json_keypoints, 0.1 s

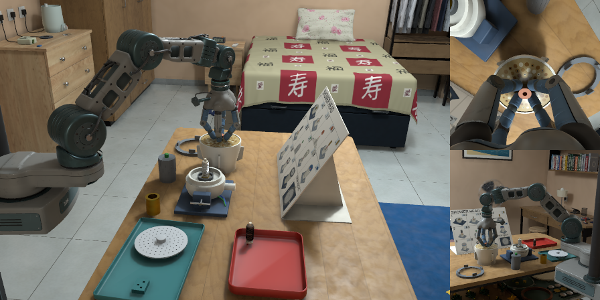R 594 307 119, 0 0 -100, 16 99 0, 21, tips 0 -20 157, 20 0 157, 0 20 157, -21 0 157. Base. Camera 554 -1037 675, 4 91 -41, 100 -4 1
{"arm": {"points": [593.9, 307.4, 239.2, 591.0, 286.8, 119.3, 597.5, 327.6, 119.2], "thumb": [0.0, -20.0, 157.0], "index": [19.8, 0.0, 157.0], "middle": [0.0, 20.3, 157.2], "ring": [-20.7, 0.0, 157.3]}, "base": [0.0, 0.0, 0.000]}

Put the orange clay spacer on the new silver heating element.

{"arm": {"points": [594.0, 307.5, 242.1, 592.2, 294.6, 122.1, 596.3, 320.0, 122.1], "thumb": [0.0, -16.0, 155.5], "index": [13.0, 0.0, 153.7], "middle": [0.0, 11.8, 153.1], "ring": [-12.8, 0.0, 153.2]}}
